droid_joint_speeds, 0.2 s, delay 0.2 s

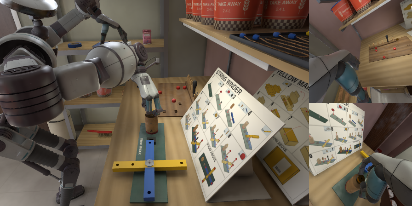R joints -24 98 55 129 69 -115 135, 517 -511 1001, 1 0 -100, -9 -100 0, 7, tips 14 38 134, 34 74 135, 9 56 86. L joints 148 38 -81 134 87 -97 96, 508 15 1203, 0 0 -100, -100 0 0, 119, tips 21 14 152, 30 -130 154, 6 -130 154. Torso joints 398. Camera 270 -1134 1406, 35 81 -47, 91 -41 -2

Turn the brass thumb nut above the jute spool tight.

[0.00, 0.00, 0.00, 0.00, 0.00, 0.00, 0.00, 1.00, 0.002, -0.017, 0.003, -0.009, 0.020, 0.008, 0.000, 0.000, 0.000, 0.00, 0.00, 0.00, 0.00, 0.00, 0.00, 0.00, 0.00, 0.000, 0.000, 0.000, 0.000, 0.000, 0.000, 0.000, 0.000, 0.000, 0.000]
